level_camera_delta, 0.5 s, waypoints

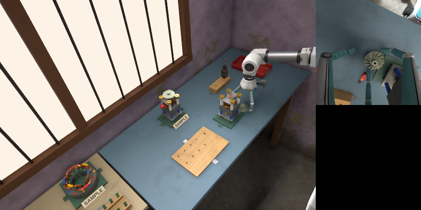R 367 985 970, 0 100 0, -82 0 -58, 91, tips 0 -52 200, 45 26 199, -45 26 199. Base. Camera 1004, -10 68 73, 99 15 0

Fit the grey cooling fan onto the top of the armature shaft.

R500500500500500500473t500501500i488492500m511494500 B500500500
